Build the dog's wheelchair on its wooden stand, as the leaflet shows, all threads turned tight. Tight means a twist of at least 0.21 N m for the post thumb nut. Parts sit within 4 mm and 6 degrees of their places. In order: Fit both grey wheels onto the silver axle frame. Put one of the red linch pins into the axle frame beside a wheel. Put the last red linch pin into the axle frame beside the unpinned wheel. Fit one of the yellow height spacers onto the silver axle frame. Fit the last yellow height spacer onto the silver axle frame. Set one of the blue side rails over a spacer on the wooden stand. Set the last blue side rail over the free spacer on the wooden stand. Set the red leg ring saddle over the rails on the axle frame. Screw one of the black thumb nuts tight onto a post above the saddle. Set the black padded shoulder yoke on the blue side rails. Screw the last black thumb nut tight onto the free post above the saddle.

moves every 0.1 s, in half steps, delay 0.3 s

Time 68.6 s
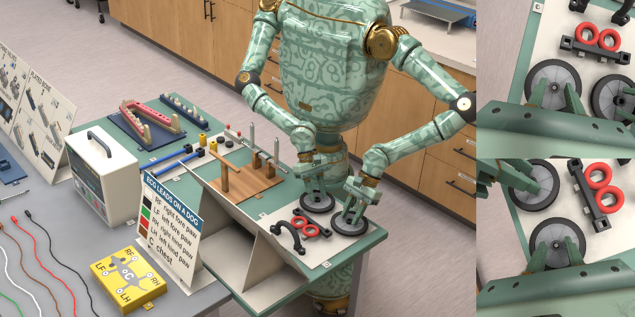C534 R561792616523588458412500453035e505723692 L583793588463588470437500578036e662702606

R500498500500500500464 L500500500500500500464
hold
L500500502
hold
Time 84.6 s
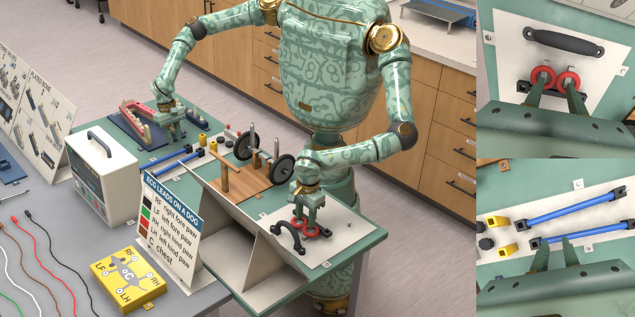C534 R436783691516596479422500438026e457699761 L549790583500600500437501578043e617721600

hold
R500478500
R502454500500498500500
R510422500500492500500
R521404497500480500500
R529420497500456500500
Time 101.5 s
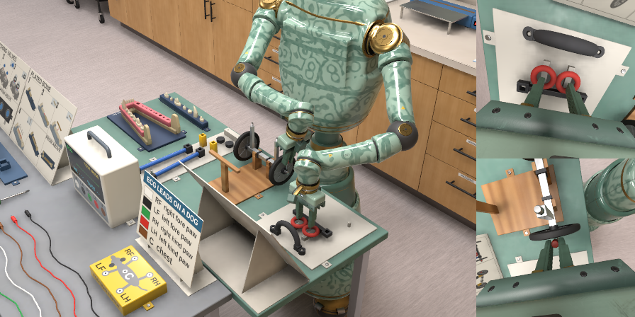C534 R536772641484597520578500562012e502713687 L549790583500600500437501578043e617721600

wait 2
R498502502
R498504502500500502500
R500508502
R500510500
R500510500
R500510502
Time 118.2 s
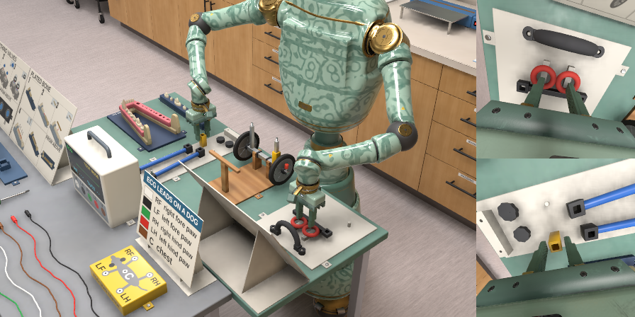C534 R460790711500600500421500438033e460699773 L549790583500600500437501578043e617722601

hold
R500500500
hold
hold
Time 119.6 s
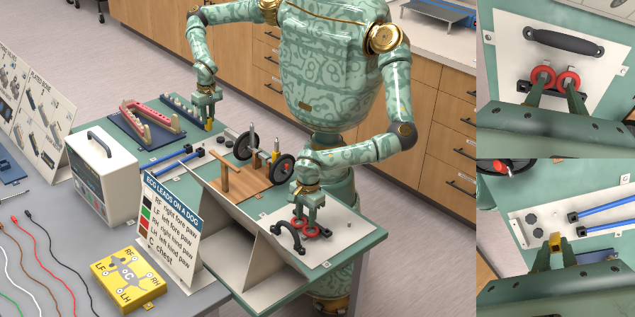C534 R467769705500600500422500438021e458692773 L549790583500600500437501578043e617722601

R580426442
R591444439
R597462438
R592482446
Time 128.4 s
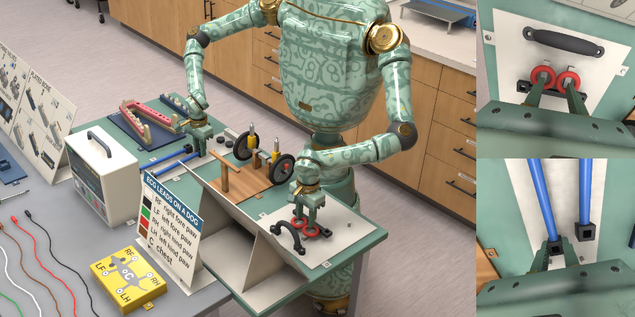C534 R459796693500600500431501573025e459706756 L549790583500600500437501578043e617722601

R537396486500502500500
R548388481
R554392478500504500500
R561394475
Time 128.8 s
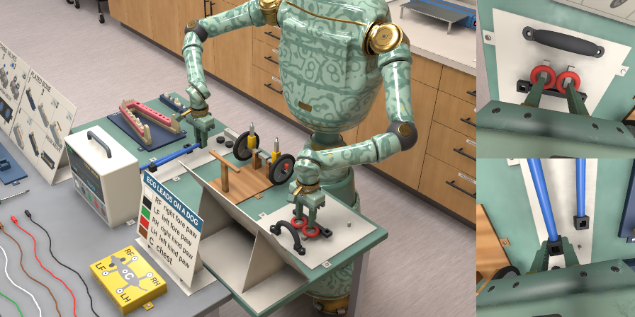C534 R461783692500600499431501573025e457701758 L549790583500600500437501578043e617722601

R565398472502504498500
R577414462
R589436447500502500500
R597462438500504500500
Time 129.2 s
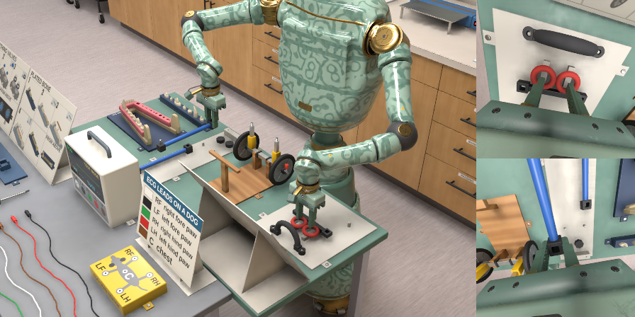C534 R473759687500600499433500574025e454692756 L549790583500600500437501578043e617722601

R600480433
R600490429498502500500
R602492429498504500500
R602492429
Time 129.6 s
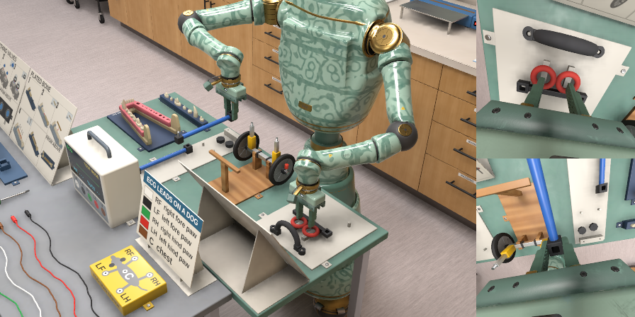C534 R490748678500600500435500576025e454685739 L549790583500600500437501578043e617722601

R600492431498502500500
R589498439498502500500
R573506451498502500500
R546514467498502500500
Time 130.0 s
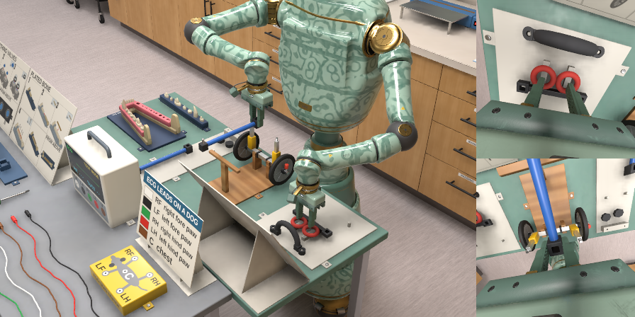C534 R514746661499600501437499578025e462683713 L549790583500600500437501578043e617722601

R523520483
R507514495
R500504500
hold
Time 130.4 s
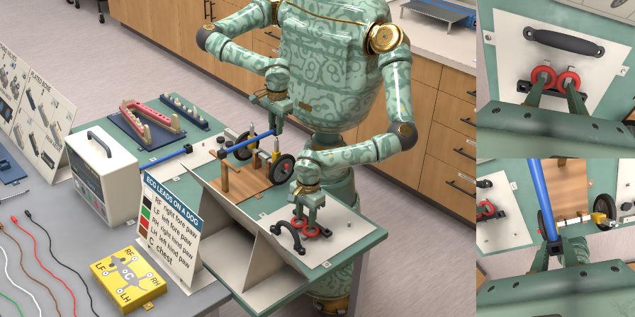C534 R528748651499600501438499579025e473683697 L549790583500600500437501578043e617722601

hold
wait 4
R502502500
R500504500
R500508502
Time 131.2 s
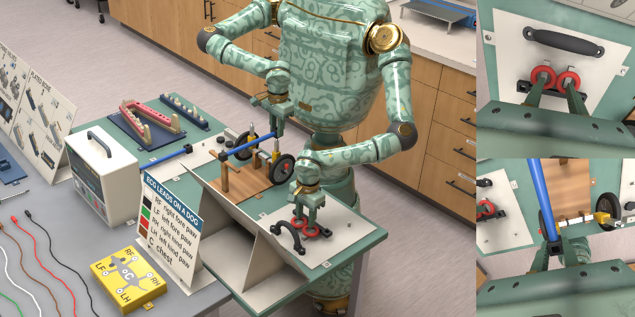C534 R528750651500600500438500579025e473684696 L549790583500600500437501578043e617722601

R500508502
R500508500498500500500
R500508500
R500510500
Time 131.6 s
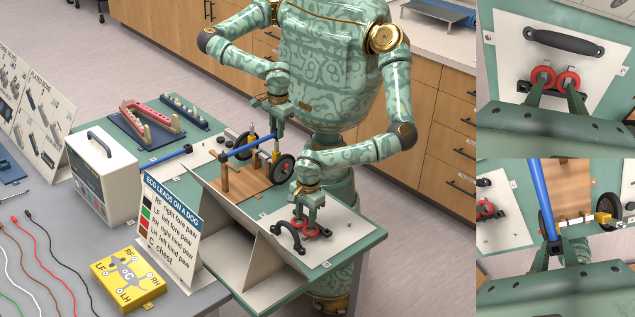C534 R528751651500600500438500579025e474685696 L549790583500600500437501578043e617722601

R502510500500500500500e502514500
R502508500e502516502
R500508500e500512502
R500510502e500508502
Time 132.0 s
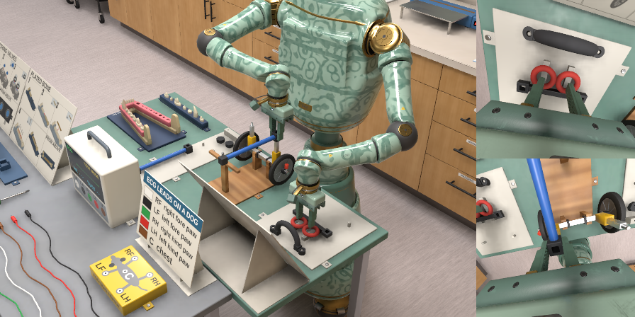C534 R528753651500600500438500579025e473687697 L549790583500600500437501578043e617722601

R500508502
hold
hold
hold
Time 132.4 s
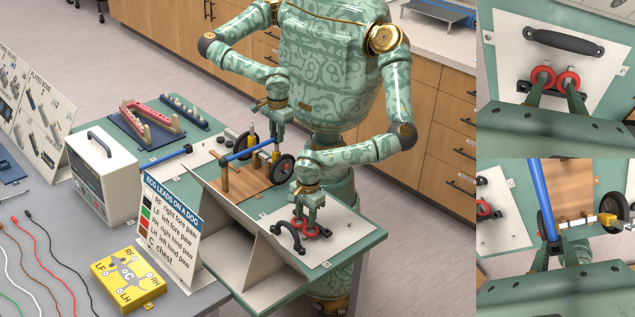C534 R528755651500600500438500579025e474690697 L549790583500600500437501578043e617722601

R502514500
R502528500
R500534500
R500534500
R500526500
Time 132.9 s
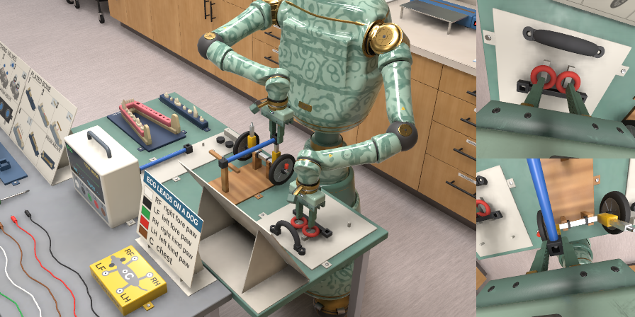C534 R528756651500600500438500579025e474691697 L549790583500600500437501578043e617722601

R502516502
R502506502
R500502500
hold
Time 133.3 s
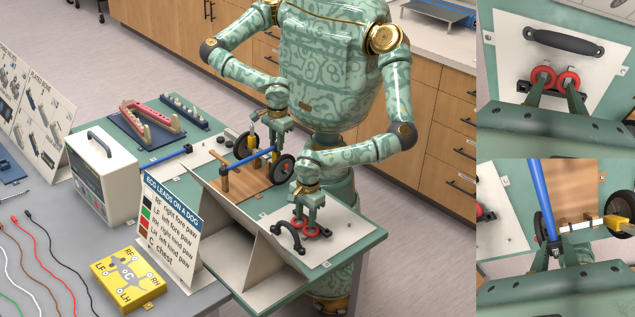C534 R528764651500600500438500579025e475696698 L549790583500600500437501578043e617722601

hold
hold
hold
hold
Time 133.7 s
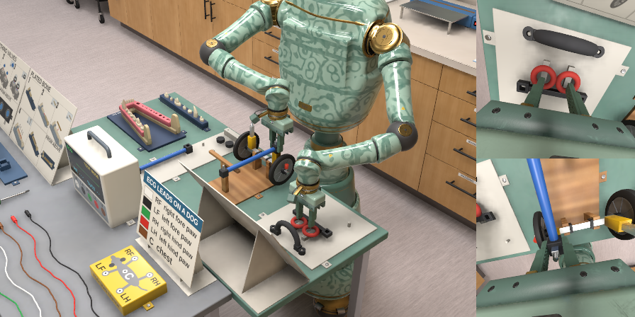C534 R528765651500600500438500579025e475696698 L549790583500600500437501578043e617722601

R500500500500500500510
R500496500500500500508
R502480500
R500456502500500500504
R493426509
R479410519
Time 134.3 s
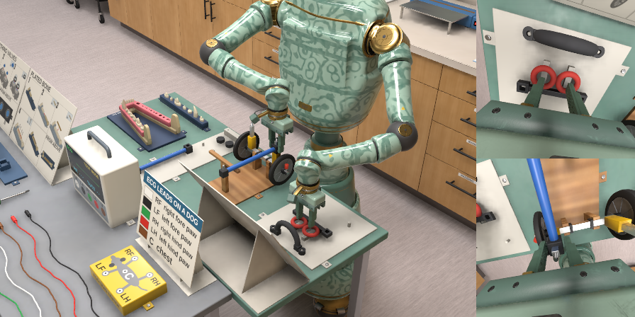C534 R528765651500600500438500579033e475696698 L549790583500600500437501578043e617722601

R449436542e454456549
R417474566e438486587
R402494580e434498609
R400498581e443500618
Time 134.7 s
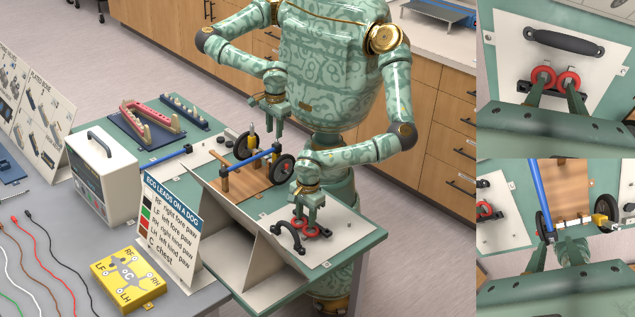C534 R525749653500600499438501579037e471685699 L549790583500600500437500578043e617722601

R400502579
R401508577
R400526571
R401542565
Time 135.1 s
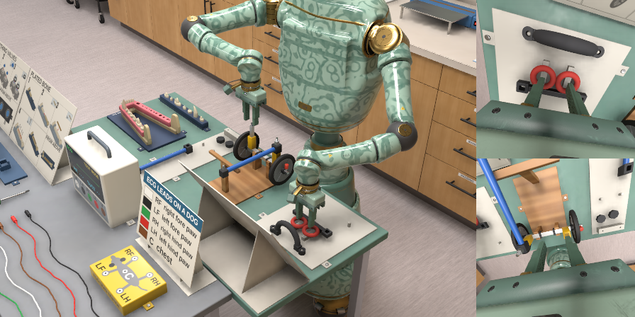C534 R507747667501600499438501579037e458684720 L549790583500600500437501578043e617722601

R404560556
R408572546
R410578542
R413578541
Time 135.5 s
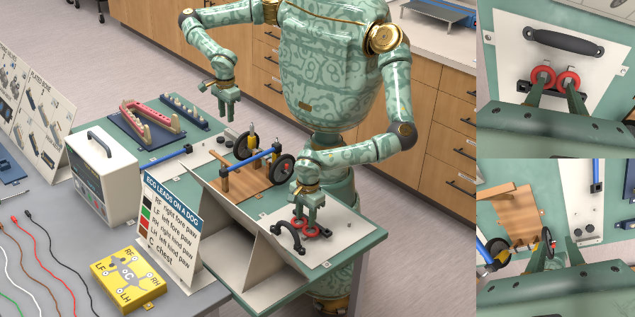C534 R483754684501600499438501579037e453686746 L549790583500600500437501578043e617722601

R413578541
R415578539
R424572534
R437562528
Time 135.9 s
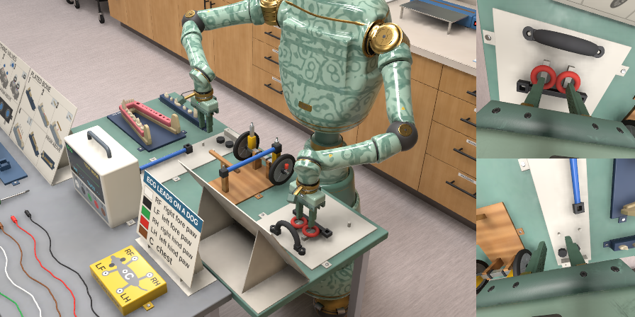C534 R463771692501600500438501579037e455693760 L549790583500600500437501578043e617722601

R459546518
R483532507
R496516501
hold
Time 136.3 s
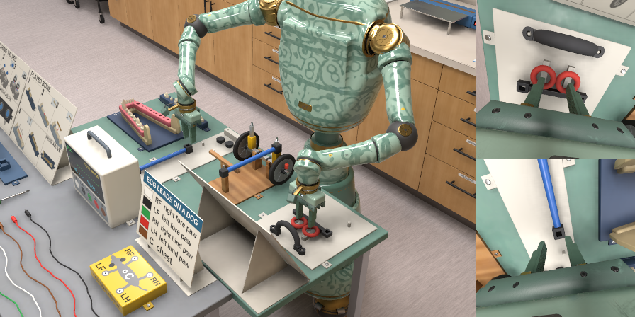C534 R448785699501600500439501579037e457698763 L549790583500600500437501578043e617722601

hold
hold
R502500500
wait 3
R502510500 L500514500
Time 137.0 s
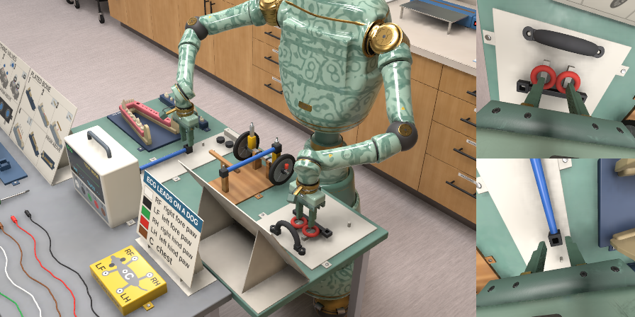C534 R446788700500600499439501579037e457700763 L549790583500600500437501578043e617722601

R502524500 L500528500
R502530500 L502530502502500500500
R500530500 L502520502
R502522500 L500510502
R502514502
